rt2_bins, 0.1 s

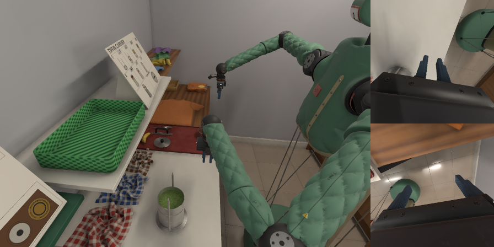R 542 -654 159, 0 0 -100, 0 -100 0, 110. L 616 113 152, 0 0 -100, -100 0 0, 22. Base. Camera 653 843 827, 9 -84 -54, -99 -12 2

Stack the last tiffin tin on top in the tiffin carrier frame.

0 128 128 128 128 128 128 0 126 110 125 128 128 128 204 128 128 128
